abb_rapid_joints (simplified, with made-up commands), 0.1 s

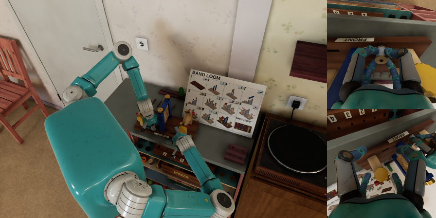R joints 52 36 -67 113 49 -49 15, 407 18 92, 25 67 -70, 23 66 72, 83, tips 0 -48 123, 49 0 123, 0 48 123, -48 0 123. L joints 101 44 -123 124 -112 54 -84, 359 206 52, 15 13 -98, -98 18 -12, 23, tips 0 16 123, 17 0 123, 0 -19 122, -19 0 122. Torso joints 448. Base. Camera -12 -630 1125, 33 61 -72, 83 -55 -8
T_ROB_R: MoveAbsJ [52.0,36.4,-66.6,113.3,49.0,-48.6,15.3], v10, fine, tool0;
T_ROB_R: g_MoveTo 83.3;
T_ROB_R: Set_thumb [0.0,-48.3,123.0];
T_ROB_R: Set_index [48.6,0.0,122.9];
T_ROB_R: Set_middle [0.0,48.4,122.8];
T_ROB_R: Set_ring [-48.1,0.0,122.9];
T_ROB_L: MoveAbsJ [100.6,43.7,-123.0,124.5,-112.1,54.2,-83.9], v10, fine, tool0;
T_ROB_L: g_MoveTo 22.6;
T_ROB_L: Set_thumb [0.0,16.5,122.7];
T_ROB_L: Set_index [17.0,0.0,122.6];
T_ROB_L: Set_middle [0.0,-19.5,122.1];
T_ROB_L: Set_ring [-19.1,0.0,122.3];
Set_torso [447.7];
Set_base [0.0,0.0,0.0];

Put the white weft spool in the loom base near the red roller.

T_ROB_R: g_MoveTo 83.8;
T_ROB_R: Set_thumb [0.0,-48.5,123.0];
T_ROB_R: Set_index [49.0,0.0,122.9];
T_ROB_R: Set_middle [0.0,48.2,122.9];
T_ROB_L: MoveAbsJ [100.7,43.7,-122.9,124.5,-112.0,54.1,-84.0], v10, fine, tool0;
T_ROB_L: g_MoveTo 9.6;
T_ROB_L: Set_thumb [0.0,17.5,122.7];
T_ROB_L: Set_index [18.0,0.0,122.6];
T_ROB_L: Set_middle [0.0,-20.5,122.1];
T_ROB_L: Set_ring [-20.1,0.0,122.3];
